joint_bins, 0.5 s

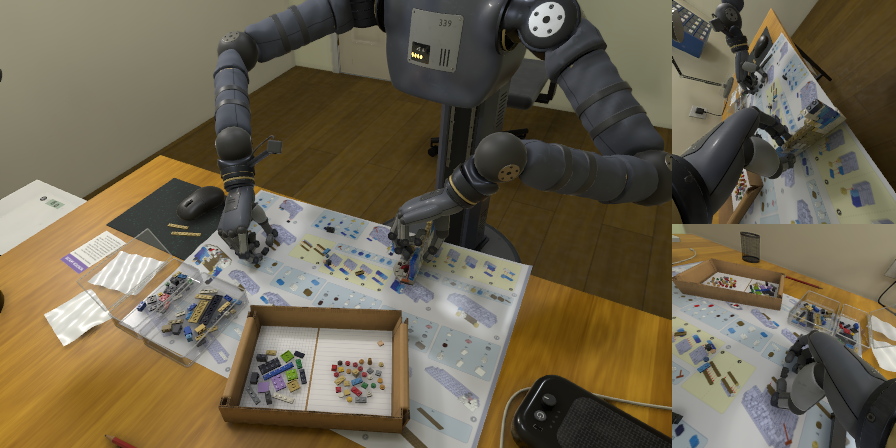R joints 77 33 -95 81 -100 30 -142, 633 -39 -1, -11 43 -90, 94 35 5, 16, tips 17 25 106, 17 69 108, 6 43 74, -10 40 66, -22 39 60. L joints 31 51 -27 115 73 -73 -38, 497 216 43, 24 8 -97, -30 95 0, 19, tips 15 -31 124, 24 -65 125, 6 -65 125, -10 -40 66, -21 -39 59. Torso joints 546. Camera 1018 526 611, -56 -54 -64, -65 76 -7

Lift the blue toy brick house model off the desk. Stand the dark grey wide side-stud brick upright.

128 128 128 128 128 128 128 17 128 131 128 128 122 128 128 128 128 128 128 128 128 128 128 128 128 128 128 128 128 128 0 128 122 128 128 135 128 128 135 128 128 128 128 128 128 128 128
